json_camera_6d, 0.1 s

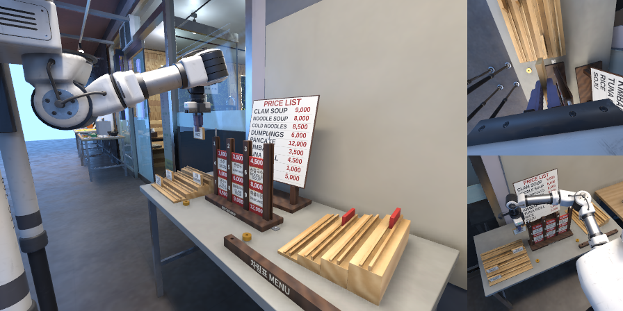R -161 -123 1014, 2 98 20, 79 -13 60, 9. Base. Camera 391, -1 -98 -18
{"arm": {"position": [-0.161, -0.123, 1.014], "rotation": [-0.611, -0.146, 0.778, 0.791, -0.134, 0.596], "gripper": 0.009}, "base": [0.000, 0.000, 0.000]}

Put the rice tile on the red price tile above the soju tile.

{"arm": {"position": [-0.121, -0.162, 0.977], "rotation": [-0.611, -0.143, 0.779, 0.792, -0.132, 0.596], "gripper": 0.000}, "base": [0.000, 0.000, 0.000]}
